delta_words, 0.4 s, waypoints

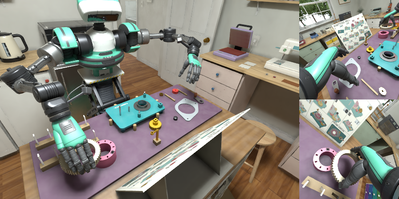R -204 448 319, -1 100 0, 67 1 -74, 96, tips 15 -20 119, 22 113 121, 4 112 123, -13 108 121, -27 101 104. L 206 380 769, -37 88 -29, -21 22 95, 96, tips 15 12 123, 21 -106 124, 4 -106 125, -13 -107 122, -28 -104 102. Base. Camera 558, 2 57 82, 100 -4 0

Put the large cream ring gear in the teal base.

R right 48 up 19 away 88 tipaway 1 ccw 1t496513503i499483506m500490502r501495501l500502499 L right 0 B500500500
